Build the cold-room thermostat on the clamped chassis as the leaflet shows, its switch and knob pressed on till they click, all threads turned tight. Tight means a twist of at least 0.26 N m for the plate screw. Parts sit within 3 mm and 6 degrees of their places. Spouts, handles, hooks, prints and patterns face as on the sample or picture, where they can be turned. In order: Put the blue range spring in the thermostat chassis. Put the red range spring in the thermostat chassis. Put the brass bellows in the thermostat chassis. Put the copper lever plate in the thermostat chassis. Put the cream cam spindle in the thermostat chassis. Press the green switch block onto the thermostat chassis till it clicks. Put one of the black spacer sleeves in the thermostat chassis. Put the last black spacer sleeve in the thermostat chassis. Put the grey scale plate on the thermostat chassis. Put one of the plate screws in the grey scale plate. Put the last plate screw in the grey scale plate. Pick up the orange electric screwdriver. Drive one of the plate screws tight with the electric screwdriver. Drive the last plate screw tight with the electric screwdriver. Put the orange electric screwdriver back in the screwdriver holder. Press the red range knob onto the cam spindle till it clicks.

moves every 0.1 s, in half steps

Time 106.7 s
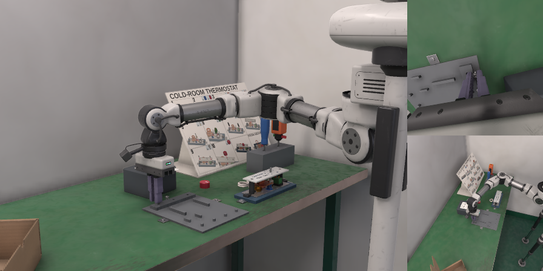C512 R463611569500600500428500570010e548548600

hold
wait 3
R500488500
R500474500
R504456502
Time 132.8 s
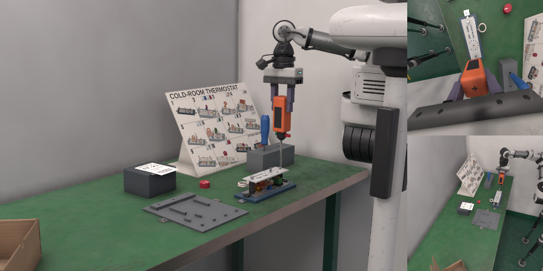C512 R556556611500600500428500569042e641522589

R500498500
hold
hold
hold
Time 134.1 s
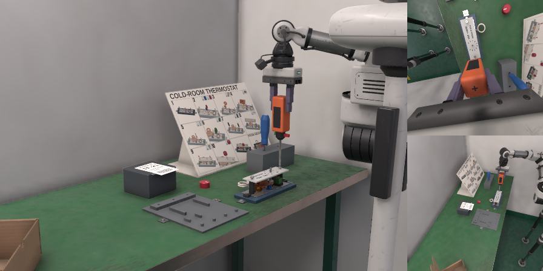C512 R555556612500600501428500570042e640522589

R501500494
R503500495
hold
R504498499
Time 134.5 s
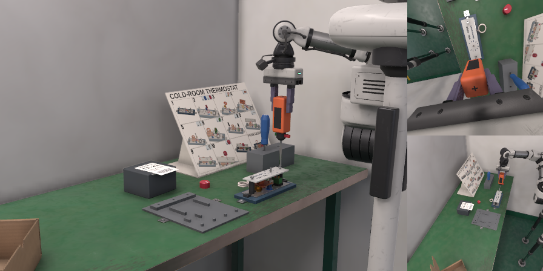C512 R556556611500600500428500570042e641522589

R506498501
R504498502
R503498503
R501498504
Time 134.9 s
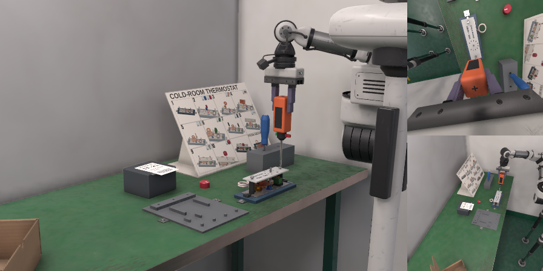C512 R556556611499600500428499569042e642522589

R500500503
R497500500
R497502500
hold
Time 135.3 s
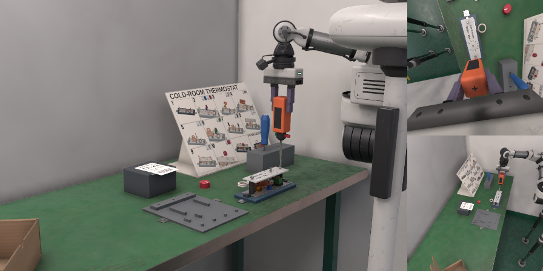C512 R556556611500600500428500569042e641522589

R500502500
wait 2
R501504502
R501506502
R501508502
R500510500
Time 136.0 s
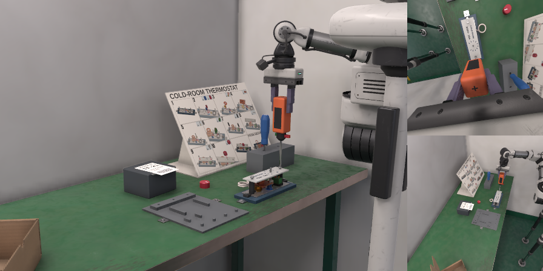C512 R556557611499600500428500569042e641523589

hold
hold
hold
R501510502
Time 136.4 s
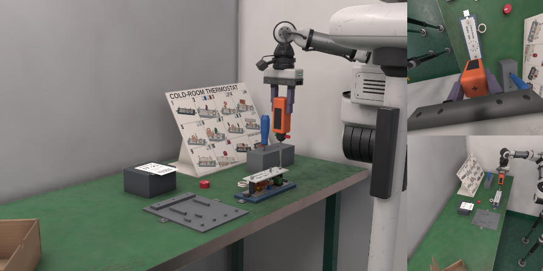C512 R556557611499600500428499569042e641523589

hold
hold
hold
hold
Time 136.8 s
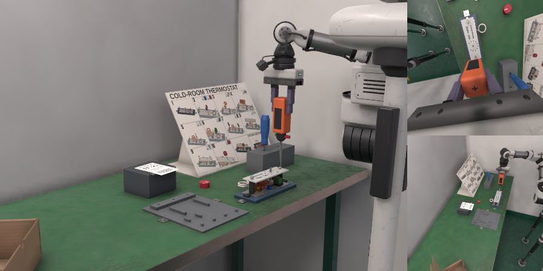C512 R556557611499600500428499569042e641523589

hold
R500510503
hold
hold
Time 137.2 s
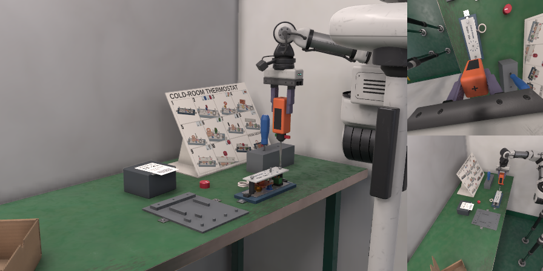C512 R556557611499600500428500569042e641523589

R500510500
hold
R501510502
hold
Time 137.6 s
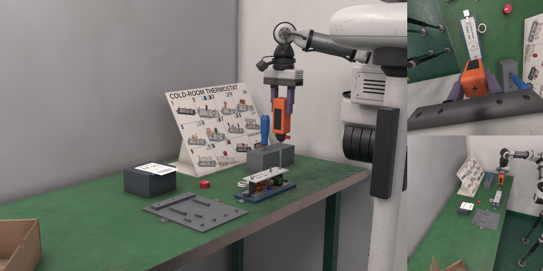C512 R556557611499600500428499569042e641523589

R501512502
hold
hold
hold
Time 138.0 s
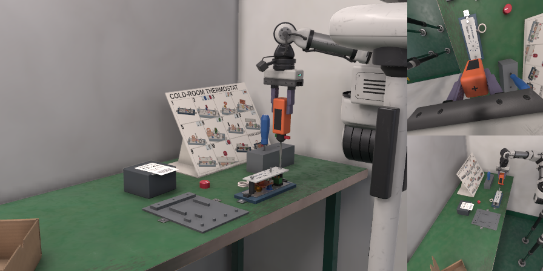C512 R556557611499600500428499569042e641523589

hold
hold
R500512503
hold
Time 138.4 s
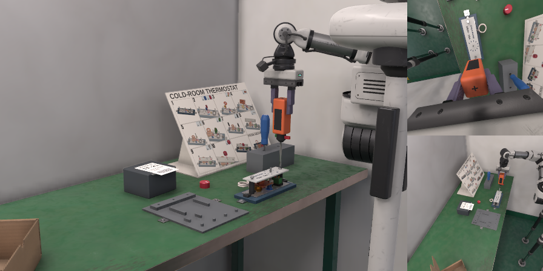C512 R556558611499600500427499569042e641523589

hold
hold
R501512502500504497500
R501512502499508498500
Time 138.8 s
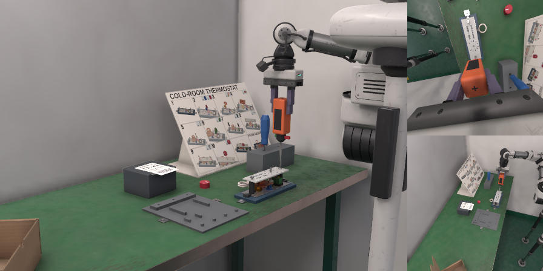C512 R556558611499600500427500568042e641523589

hold
hold
hold
R499508498
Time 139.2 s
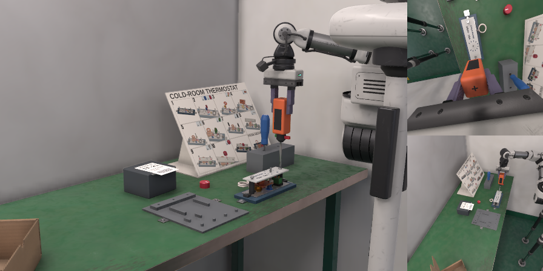C512 R556558611499600500427499569042e641523589

R497504497
R497500497500506497500
R497498497
R499498498499502498500
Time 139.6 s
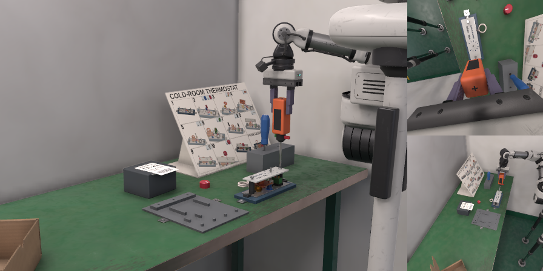C512 R555558611500600500427500569042e641523589

R499496498500496500500
R499492498
R499486498
R500478500
